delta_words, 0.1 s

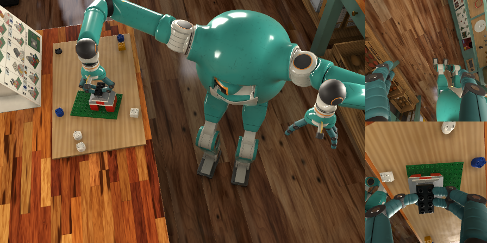R -344 1235 981, -1 100 0, -99 -1 12, 25, tips 0 -23 129, 12 19 131, -12 19 131. L 401 1125 696, 0 100 -1, -96 0 29, 126, tips 0 75 145, 12 -74 147, -12 -74 147. Base. Camera 2158, -1 83 56, 100 1 0

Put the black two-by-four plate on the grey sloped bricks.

R down 2 away 1 tipleft 2 close 15t500505497i500495498m500495497 L right 0 B500500500
